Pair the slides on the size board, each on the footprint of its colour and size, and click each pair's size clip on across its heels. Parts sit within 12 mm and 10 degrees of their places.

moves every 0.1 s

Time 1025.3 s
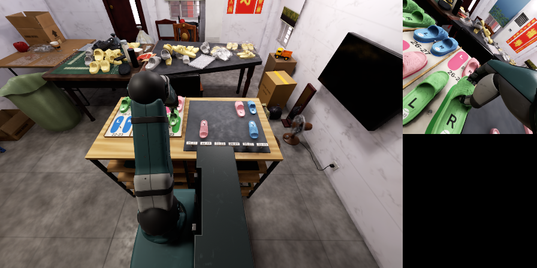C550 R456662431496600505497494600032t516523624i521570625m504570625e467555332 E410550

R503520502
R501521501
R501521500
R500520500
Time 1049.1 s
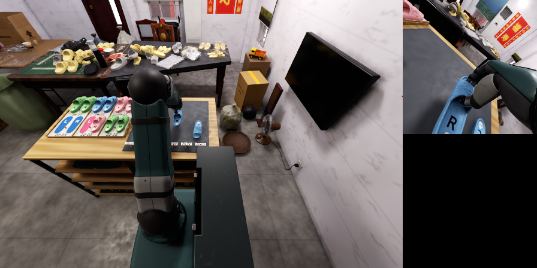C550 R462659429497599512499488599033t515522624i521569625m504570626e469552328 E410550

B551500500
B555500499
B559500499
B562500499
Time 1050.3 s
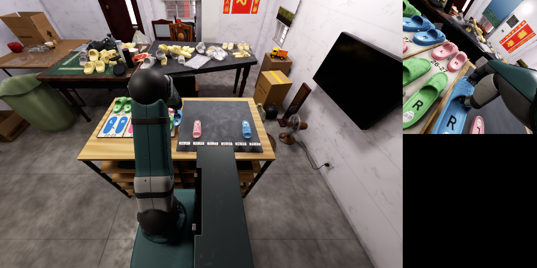C550 R462659429497599512499488599033t515522623i521569625m504570626e470552328 E410550

B575500499
B573500499
B572500499
B570500500
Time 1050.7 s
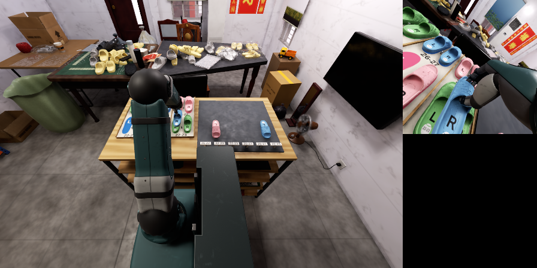C550 R462659429497599512499488599033t515522623i521569625m504570626e470552328 E410550

B568500500
B565500499
B562500499
B558500499
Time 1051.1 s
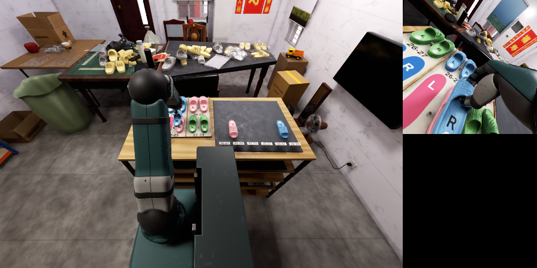C550 R462659429498599512499488599033t515522623i521569625m504570626e470552328 E410550

B554500500
B550500500
B546500500
Rt501509499m500495498 B541500499
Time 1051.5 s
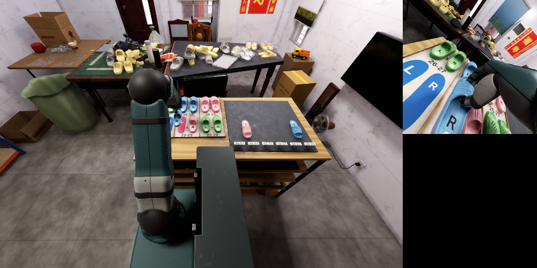C550 R462659429498599512499488599033t515522623i521569625m504570626e470552328 E410550

B536500499
B531500499
B525500500
B519500500
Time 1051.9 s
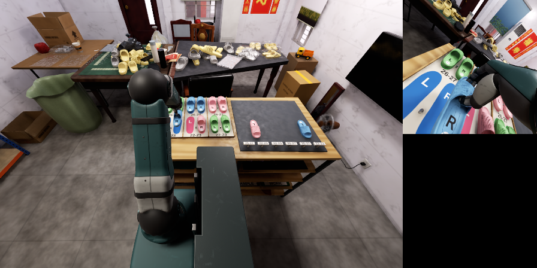C550 R462659429498599512499488599033t515522624i521569625m504570625e470552328 E410550

B514500500
B508500500
hold
hold
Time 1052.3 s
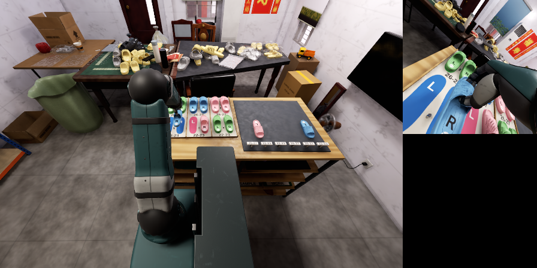C550 R462659429498599512499488599033t515522624i521569625m504570625e470552328 E410550

R502502501500499499500
R501506502499499498500
R503511503499498498500
R504516502499498498500
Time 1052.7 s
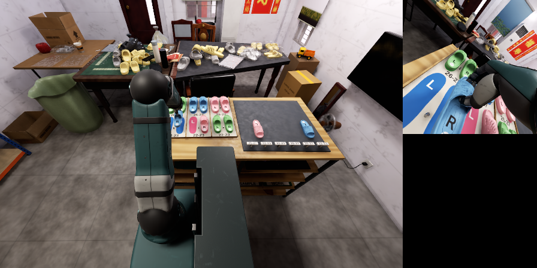C550 R463662430499599511497489599033t515522624i521569625m504570625e470554330 E410550

R503520501499498498500
R501522501
R501522501
R500520500
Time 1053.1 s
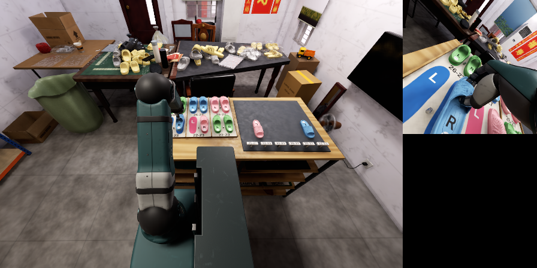C550 R464671430501600510495490599033t515522624i521569625m504570625e470558335 E410550

R500515499
R500510499
R500505500
hold
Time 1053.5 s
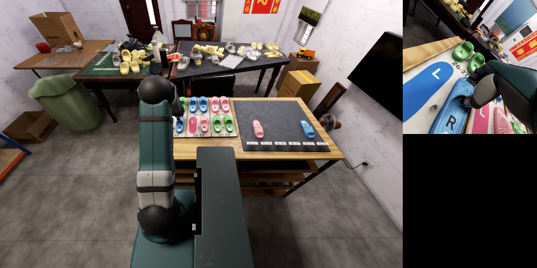C550 R464676430501600510496490599033t515522624i521569625m504570625e470561337 E410550

R500500500
hold
Rt500506500i500493499m500496499
R500499500t500502500i500498500m500499500
Rt500499500i500501500m500501500
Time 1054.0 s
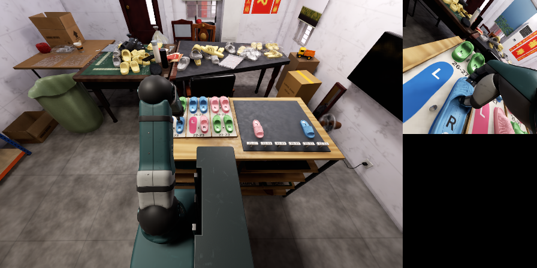C550 R464676430501600510496490599034t515521624i521570626m504570625e470561337 E410550

R499499500t500497500i500503500m500503500
R500499500t500495500i500505500m500505500
R500498500t500482500i500519499m500518499
R500498500t500479500i500516499m500515500
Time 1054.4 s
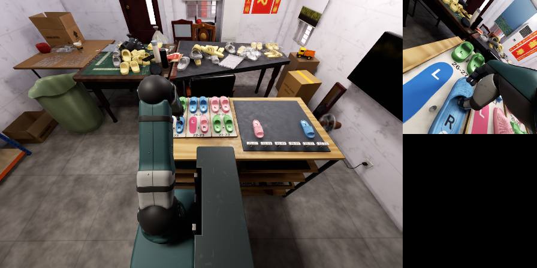C550 R464675430501600510495490599056t515511624i521582626m504582625e470561337 E410550

R500494499t500488500
R500487499499502501500t500499500i500502500
R501478499497506505500
R501473499494510508500
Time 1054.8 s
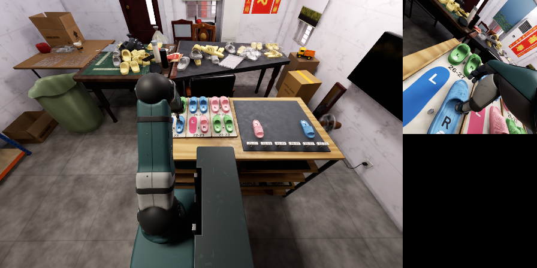C550 R464668430497600507502493600068t515505624i521588625m504588625e470558334 E410550

R503477497490516512500
R504484496487522515500
R506491495484530519500
R508497494481537520500
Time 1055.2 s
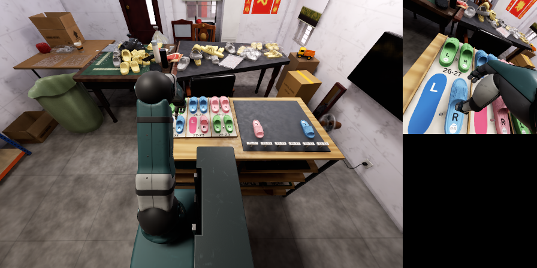C550 R465662427472596492537518591067t515505624i521587625m504588625e471555332 E410550

R510501493479544520500
R512502493478549518500
R515502492477551515500
R517501491477552511500
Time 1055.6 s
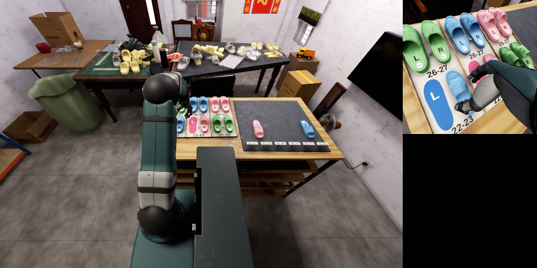C550 R469662424444582494576555535067t515505624i521587625m504588625e474559336 E410550

R519501489476553507500
R520500488476554502500
R521500486475554498500
R522500484475553494500
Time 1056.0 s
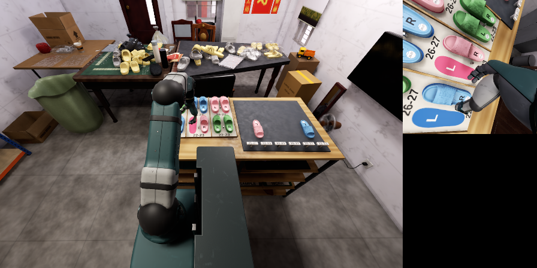C550 R478662419445583512570553453067t515505624i521587625m504588625e477566341 E410550

R523499483475551490500
R522499482475548486500
R519500482477543484500
R517500484480536484500
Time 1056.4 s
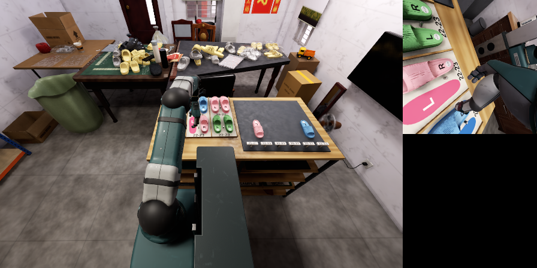C550 R488662412472596510526518405067t515505624i521587625m504588625e481577348 E410550

R513501486483528486500
R510504489486521488500
R506508493491514492500
R503509496495508495500
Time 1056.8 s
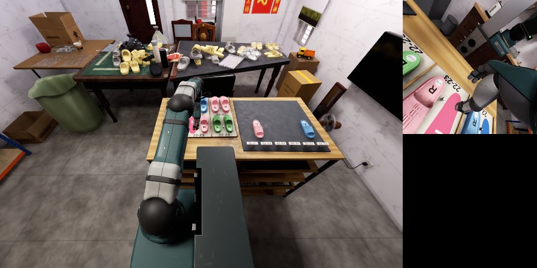C550 R493664407489599498500498400067t515505624i521587625m504588625e483586352 E410550

R501506498497503498500
hold
R500500500500500500500
hold
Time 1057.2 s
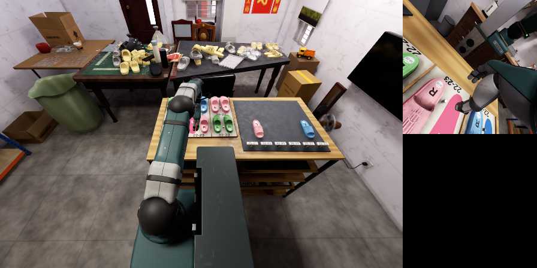C550 R493665407490599497498497400067t515505624i521587625m504588625e483588352 E410550

hold
B496500500
B487500500
B477500500
